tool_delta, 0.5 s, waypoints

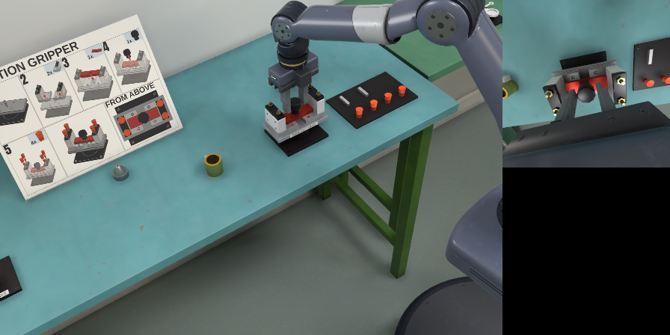R 24 926 1063, 0 100 0, 80 0 60, 38. Base. Camera 1030, -6 73 68, 100 9 0

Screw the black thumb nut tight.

R500500500500500497463 B500500500
